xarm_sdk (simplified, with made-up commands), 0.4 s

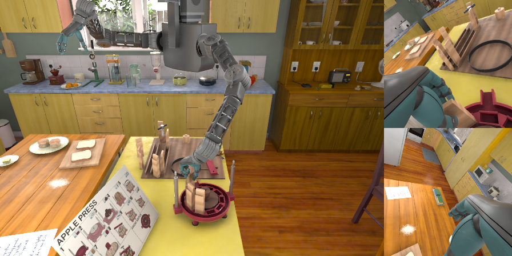R 602 -198 1525, 0 0 -100, 100 0 0, 96, tips 15 -12 123, 21 106 124, 4 106 125, -13 107 122. L 468 456 1014, -1 0 -100, -4 100 1, 23, tips 15 -28 124, 24 -65 125, 6 -66 126, -10 -40 64. Base. Camera 1124 1054 1692, -67 -60 -44, -67 74 0
right.set_servo_cartesian([601.8, -198.4, 1525.0, -180.0, 0.0, 90.0])
right.set_gripper_position(850)
right.move_thumb(14.9, -12.0, 123.1)
right.move_index(21.1, 105.6, 124.2)
right.move_middle(3.9, 106.3, 125.3)
right.move_ring(-12.5, 106.7, 121.6)
left.set_servo_cartesian([467.6, 456.1, 1014.3, 179.7, -0.8, -177.6])
left.set_gripper_position(202)
left.move_thumb(15.0, -28.0, 124.3)
left.move_index(24.1, -65.4, 125.1)
left.move_middle(6.5, -66.2, 125.6)
left.move_ring(-9.8, -39.9, 63.5)
base.move(0.0, 0.0, 0.0)

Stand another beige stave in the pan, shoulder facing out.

right.set_servo_cartesian([601.8, -198.2, 1525.0, -180.0, 0.0, 90.0])
left.set_servo_cartesian([461.5, 448.6, 1060.8, 179.9, -0.7, -176.9])
left.set_gripper_position(268)
left.move_thumb(15.0, -23.9, 124.3)
left.move_index(24.1, -69.4, 125.1)
left.move_middle(6.5, -70.2, 125.6)
left.move_ring(-9.8, -40.4, 65.9)
